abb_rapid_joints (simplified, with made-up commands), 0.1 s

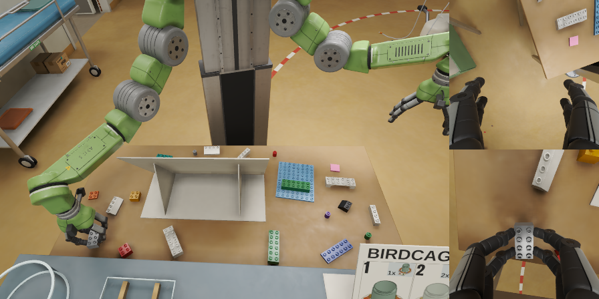R joints 47 15 25 43 149 99 12, 403 -549 44, 0 0 -100, -1 100 0, 25, tips 19 -20 146, 18 21 146, -18 20 146, -18 -21 146. L joints 56 -23 67 64 126 140 124, 297 510 205, 0 0 -100, -59 -80 0, 126, tips 18 74 147, 18 -74 147, -18 -74 147, -18 74 147. Torso joints 794. Base. Camera 842 -151 802, -68 5 -73, 15 99 -7
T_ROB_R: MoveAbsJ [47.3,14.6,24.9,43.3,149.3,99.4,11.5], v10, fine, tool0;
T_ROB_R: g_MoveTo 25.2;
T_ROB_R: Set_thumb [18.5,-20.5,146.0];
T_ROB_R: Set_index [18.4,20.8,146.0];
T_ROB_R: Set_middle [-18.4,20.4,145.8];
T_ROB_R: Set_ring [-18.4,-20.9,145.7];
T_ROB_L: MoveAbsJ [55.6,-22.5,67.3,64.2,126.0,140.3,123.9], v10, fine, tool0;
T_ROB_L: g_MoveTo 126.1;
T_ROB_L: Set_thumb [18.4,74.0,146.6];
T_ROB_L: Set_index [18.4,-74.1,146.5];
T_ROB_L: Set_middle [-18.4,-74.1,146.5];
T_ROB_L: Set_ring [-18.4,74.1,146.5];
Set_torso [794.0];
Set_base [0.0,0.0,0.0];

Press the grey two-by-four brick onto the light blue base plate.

T_ROB_R: MoveAbsJ [41.3,10.9,27.4,47.0,148.0,102.8,16.2], v300, fine, tool0;
T_ROB_R: g_MoveTo 10.2;
T_ROB_R: Set_thumb [18.5,2.5,136.3];
T_ROB_R: Set_index [18.4,-11.5,130.4];
T_ROB_R: Set_middle [-18.4,-10.7,130.4];
T_ROB_R: Set_ring [-18.4,10.7,130.9];
T_ROB_L: MoveAbsJ [55.5,-22.4,67.3,64.1,126.0,140.3,124.0], v10, fine, tool0;
